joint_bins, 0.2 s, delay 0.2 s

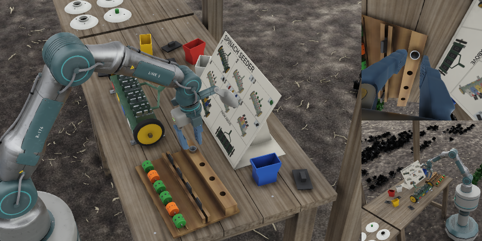R joints 12 30 97 -1 46 96, 609 -128 92, 12 -3 -99, 95 -30 12, 35. Torso joints 115. Base. Camera -196 -1028 1196, 49 59 -64, 74 -67 -5

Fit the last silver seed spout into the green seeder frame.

128 128 128 128 128 128 98 128 128 128 128
